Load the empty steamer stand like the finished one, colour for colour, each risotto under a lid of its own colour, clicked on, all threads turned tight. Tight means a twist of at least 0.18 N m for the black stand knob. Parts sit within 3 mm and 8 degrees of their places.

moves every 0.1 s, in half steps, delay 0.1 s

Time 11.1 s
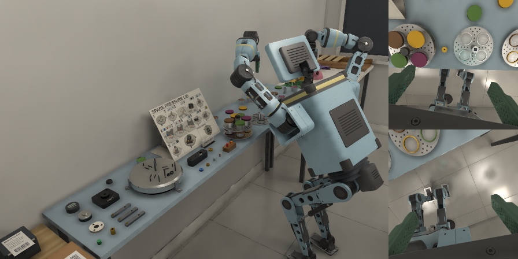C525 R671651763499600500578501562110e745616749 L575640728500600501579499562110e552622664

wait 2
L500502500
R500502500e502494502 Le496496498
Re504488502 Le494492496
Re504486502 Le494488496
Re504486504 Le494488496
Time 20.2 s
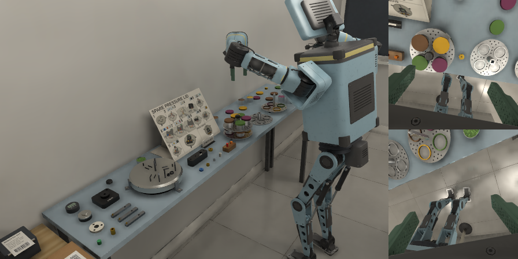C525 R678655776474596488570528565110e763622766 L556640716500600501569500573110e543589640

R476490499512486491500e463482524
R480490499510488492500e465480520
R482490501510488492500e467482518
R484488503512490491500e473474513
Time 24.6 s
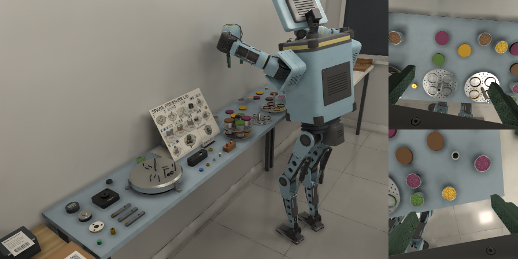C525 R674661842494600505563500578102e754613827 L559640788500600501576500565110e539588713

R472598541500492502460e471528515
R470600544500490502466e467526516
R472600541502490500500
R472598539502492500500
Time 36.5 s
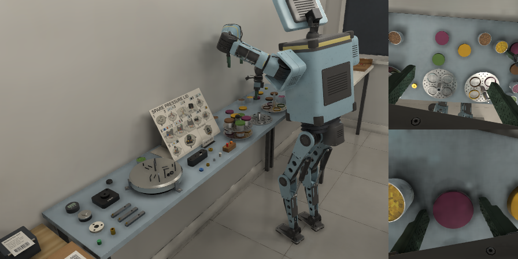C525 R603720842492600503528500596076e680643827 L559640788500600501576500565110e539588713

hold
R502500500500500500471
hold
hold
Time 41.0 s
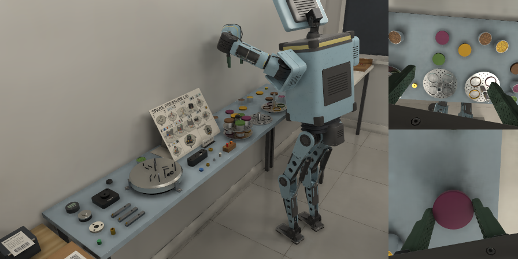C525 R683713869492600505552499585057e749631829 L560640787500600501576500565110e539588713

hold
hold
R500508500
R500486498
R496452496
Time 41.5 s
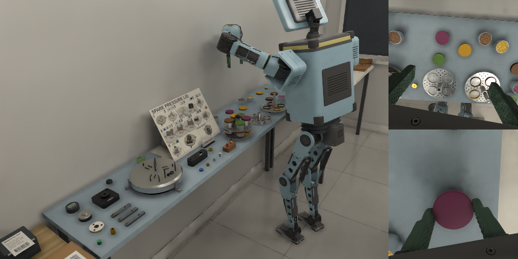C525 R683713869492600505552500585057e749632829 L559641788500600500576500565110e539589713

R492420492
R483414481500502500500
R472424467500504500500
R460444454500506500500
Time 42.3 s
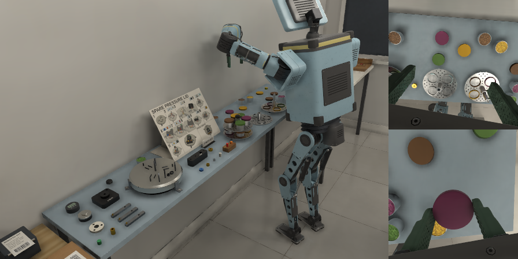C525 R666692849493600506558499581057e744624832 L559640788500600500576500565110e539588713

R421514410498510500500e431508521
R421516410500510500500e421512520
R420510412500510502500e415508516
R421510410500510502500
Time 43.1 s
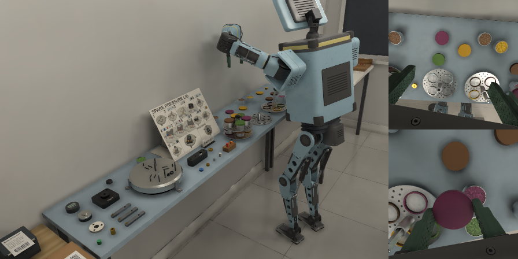C525 R634696813494600507568499573057e711629837 L559640788500600501576500565110e539588713

R443500435500508500500e419506484
R458500452498506500500e439506485
R470500467
R485502483500502500500
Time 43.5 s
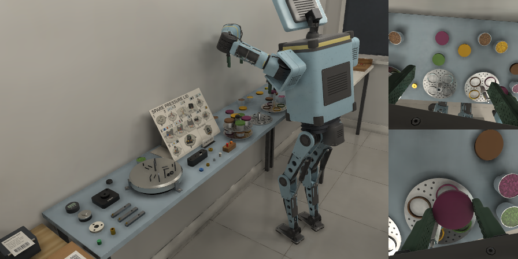C525 R623696800494600506572500569057e693629834 L559640788500600501576500565110e539588713

hold
hold
hold
R502516500
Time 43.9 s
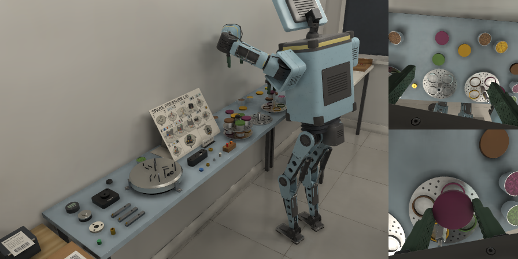C525 R622696798494600507573499569057e690630833 L559640788500600501576500565110e539588713

R500532498
R500544498
R498546498
R500540498
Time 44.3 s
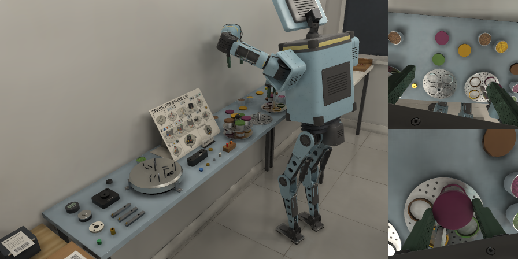C525 R622704798494600507573499569057e690633833 L559640788500600501576500565110e539588713

R500530498
R500522500
R500516500
R500508500
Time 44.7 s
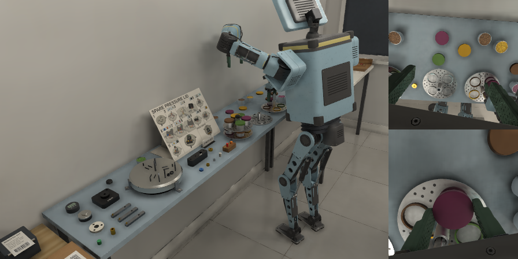C525 R622710798494600507573499569057e690638832 L559640788500600501576500565110e539588713

R500504500
hold
hold
R500502500500500500515
hold
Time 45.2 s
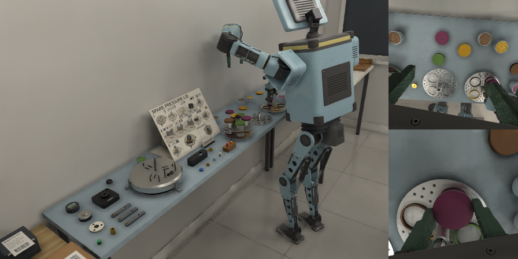C525 R622710798494600507573500569059e690638832 L560640788500600501576500565110e539588713

R500498500
hold
hold
hold
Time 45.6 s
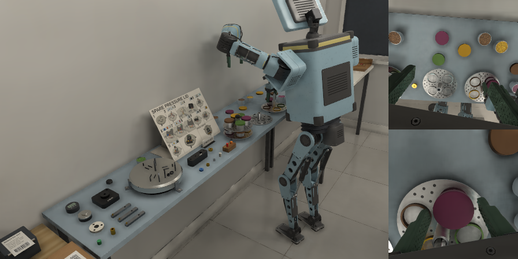C525 R622710798494600507573500569072e690638832 L559640788500600501576500565110e539588713

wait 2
R500480502
R502458504e506472506
R505438514500498500500e512458509
R507430528500496500500e523454513
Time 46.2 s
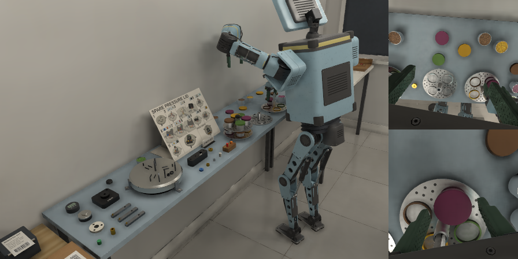C525 R622706798494600507573500569072e690636832 L559640788500600501576500565110e539588713

R516440547498494500500
R521458565498492500504
R528486587500490500500
R531510605500488500500
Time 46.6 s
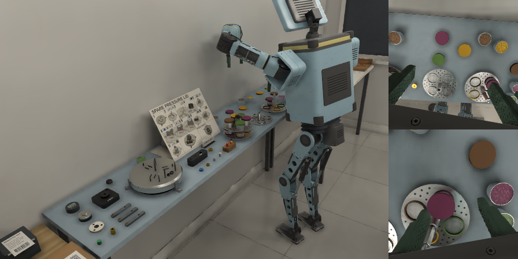C525 R625693808493600506569500572074e698628835 L559640788500600501576500565110e539588713

R536526612500486498500
R538532616500486498500e554506503
R538534616500484500500e546506502
R536536612500484500500
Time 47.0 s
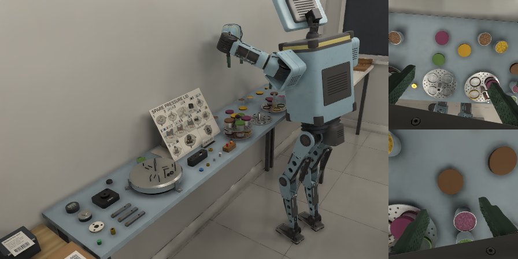C525 R632697832493600505562500578076e711629837 L559640788500600501576500565110e539588713

R533540600500488500500
R526538585502490500500
R519538557502492500500
R510534532
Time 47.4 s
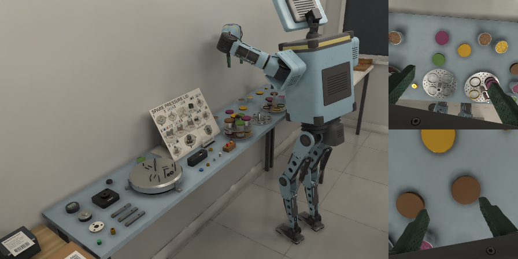C525 R639705854493600504554500584076e717632837 L559640788500600501576500565110e539588713

R503520512
R500506504
hold
hold
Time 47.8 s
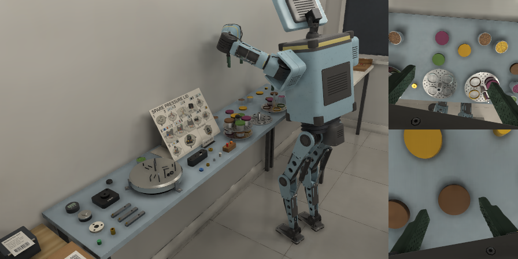C525 R641710858493600505553500585076e716635837 L559640788500600501576500565110e539588713

R500518500
R500536500
R500544500
R500540500e492514498
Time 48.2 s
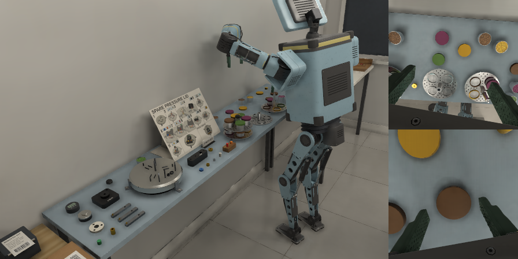C525 R641715858493600505553500585076e716637836 L559640788500600501576500565110e539589713

R500530500e492508498
R500516500500498500500
R500506500
hold
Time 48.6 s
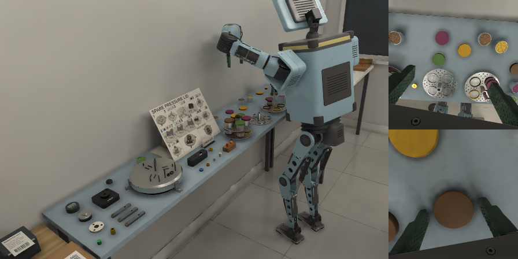C525 R641720858493600505552500585076e714639836 L559640788500600501576500565110e539588713

hold
R500498500500500500471
hold
hold
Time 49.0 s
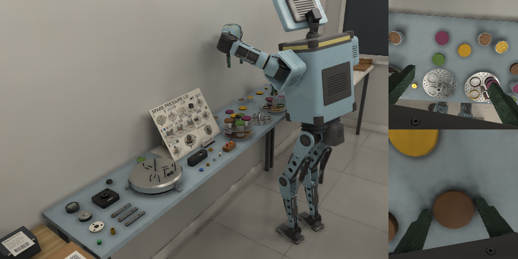C525 R641720858493600505552500585062e714639836 L559640788500600501576500565110e539588713

hold
hold
hold
R498480500
R496456498
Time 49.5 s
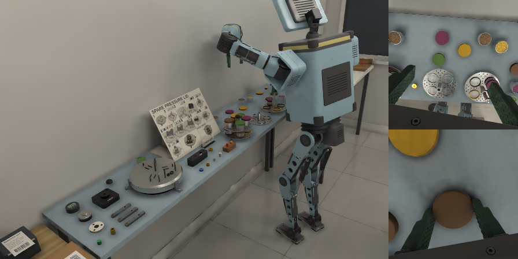C525 R641719858493600505552500585057e715639836 L559640788500600501576500565110e539589713

R488432495
R477420487500498500500
R459422478500494500500
R440438467500490500500e456468502
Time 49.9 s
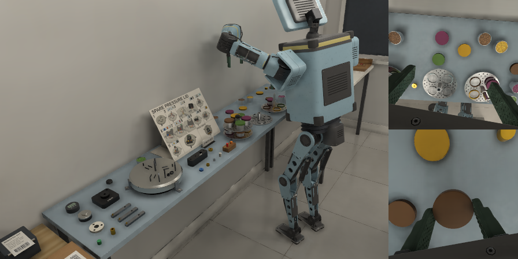C525 R637705856492600505551500586057e715633837 L560640788500600501576500565110e539588713

R420460454500488500500e430478497
R403476447500488500500e411490490
R393486439500486500500e399500481
R391492439500484500500e397502475
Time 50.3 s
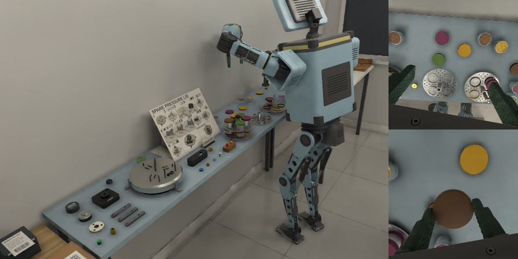C525 R619697846492600504543500590057e701629836 L559640788500600501576500565110e539588713

R399496445500486500500e404504469
R416498452500488500500e418506468
R436496463500490502500e441502473
R457500474500494502500
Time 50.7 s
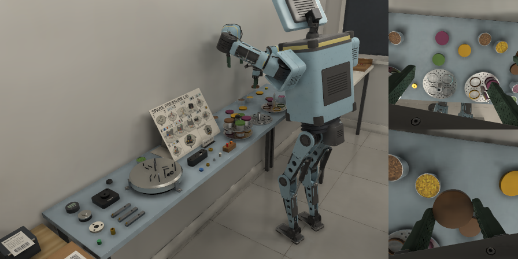C525 R597696834492600503533500594057e678630828 L559640788500600501576500565110e539588713

R477500489
hold
hold
R502500500
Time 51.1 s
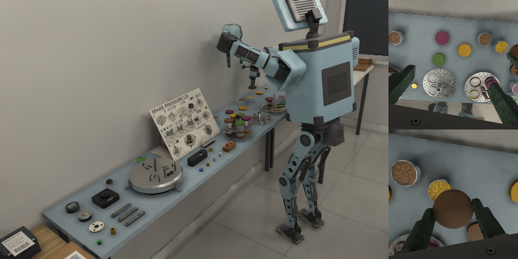C525 R594696832491600503532500595057e675630827 L559640788500600501576500565110e539588713

B500500501
B500497510
B502492526
B504486543
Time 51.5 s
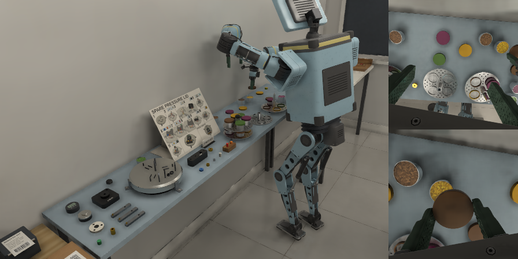C525 R593696831491600503530500595057e675630827 L558640786500600501574500567110e539588712

B505482556
B505480563
B505481563
B505483556
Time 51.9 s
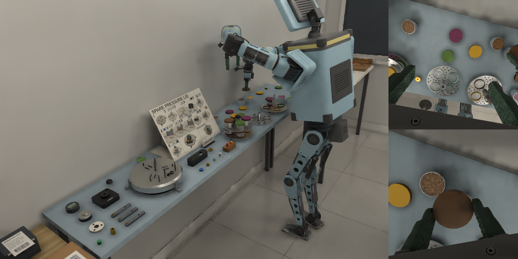C525 R578696822491600501511500599057e658630834 L553640772500600501560500580110e548588694

B504486544
B502492527
hold
hold
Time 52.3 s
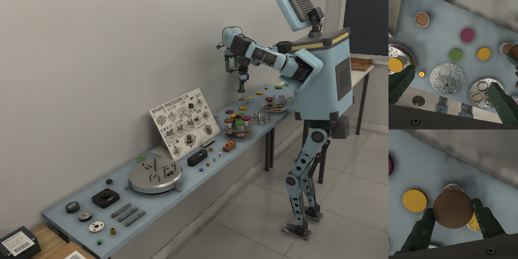C525 R571696817491600500502500600057e650630836 L551640765500600500552500585110e553588687

hold
hold
hold
hold
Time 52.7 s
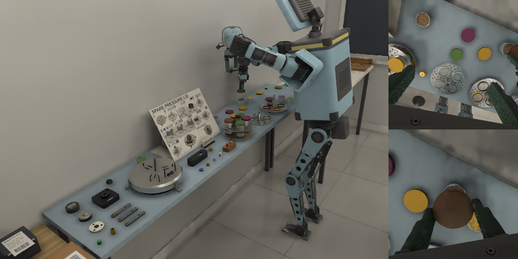C525 R571696817491600500503500600057e650630836 L551640764500600501553500585110e553588687

hold
R502518498
R504538498
R504556498
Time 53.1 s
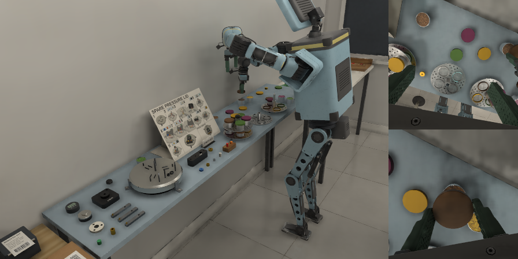C525 R572700817491600500503500600057e650632836 L551640764500600501553500585110e553588687

R500558500
R500552500
R500540500
R500530498
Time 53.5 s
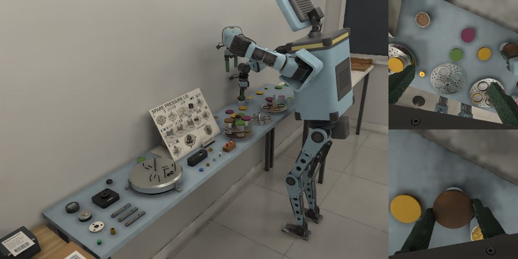C525 R572710817491600500503500600057e650637834 L551640764500600501553500585110e553588687

R500522500
R500518500
R500518500
R502522500
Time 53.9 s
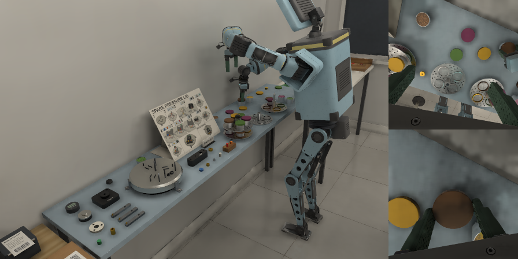C525 R572713817491600500503500600057e649640833 L551640764500600501553500585110e553588687

R502526500
hold
hold
R502508502e498496502
R502486502e500484506
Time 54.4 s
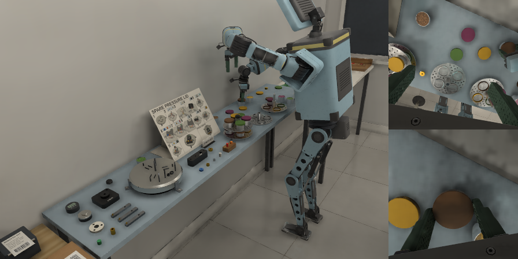C525 R572713817490600500503500600057e650640833 L551640764500600500553500585110e553589687

R504454498e505470512
R508420494e509454518
R521418483500496500500
R531430474
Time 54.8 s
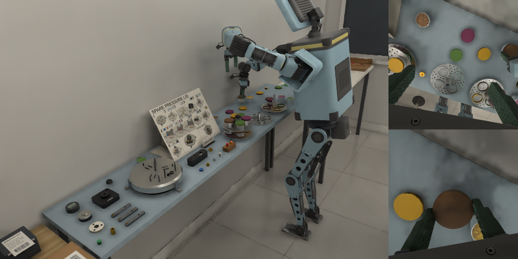C525 R572705816491600500503500600057e650634836 L551640765500600501553500585110e553588687

R542452464500494500500
R554474453500492500500
R569496440500492498500e523490521
R579508430500490498500e523494519
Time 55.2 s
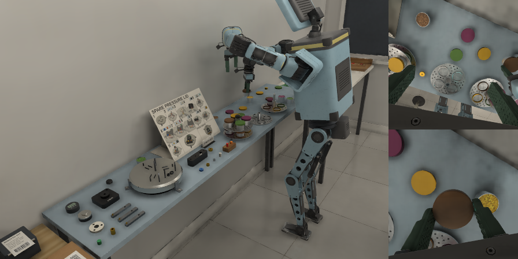C525 R582694808490600500498500600057e656628841 L551640765500600501553500585110e553588687

R586512426500488498500e521500515
R586510426498488498500e515504511
R577506434498490498500e508504508
R565504445498492498500e502504502
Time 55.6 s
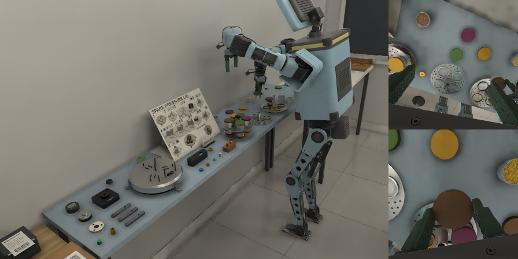C525 R599695793491600500490499599057e660628845 L551640764500600501553500585110e553588687

R546500460500494500500
R533500470500496500500
R517502483
hold
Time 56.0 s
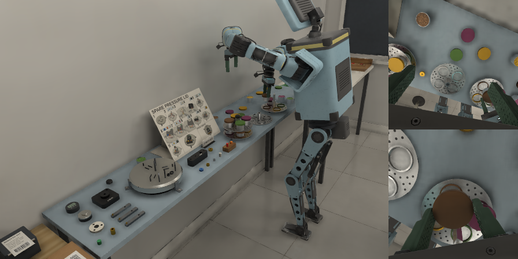C525 R610696783491600499485500599057e660628845 L551640764500600501553500585110e553588687

hold
hold
R500516500
R500532500
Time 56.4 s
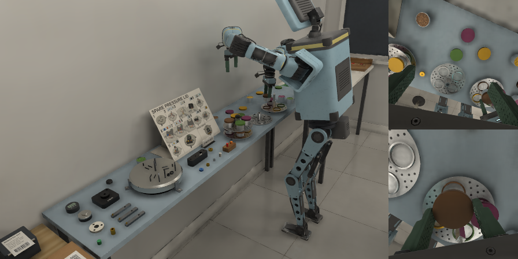C525 R611696783491600499485500599057e660629845 L551640764500600501553500585110e553588687

R500544500
R500548500
R500542498
R500530498
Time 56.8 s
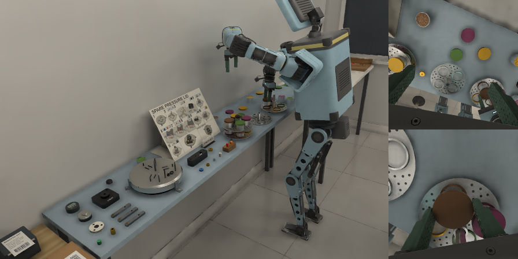C525 R611705783491600499485500599057e660634844 L551640764500600501553500585110e553589687

R500520500
R502516500
R500510500
hold
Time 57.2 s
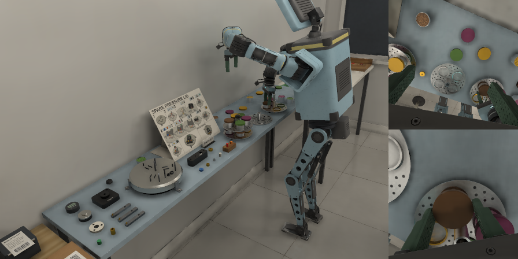C525 R611710783491600499485500599057e660637844 L551640764500600501553500585110e553588687

hold
R500502500500500500515
R500500500
hold
